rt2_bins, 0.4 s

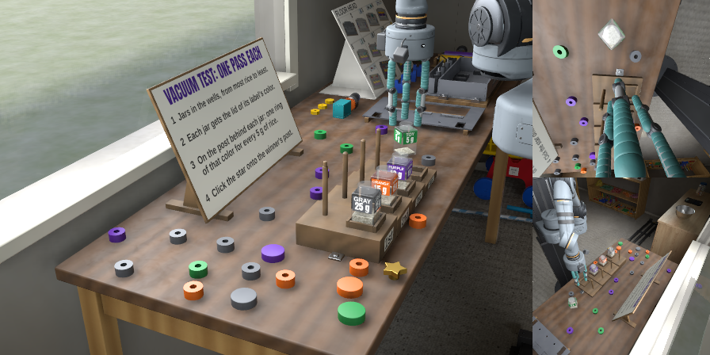R 445 -60 131, 0 1 -100, -46 -89 0, 45. Base. Camera -234 1090 590, 63 -65 -42, -73 -68 -4

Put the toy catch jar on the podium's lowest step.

0 161 67 117 127 127 126 165 128 128 128
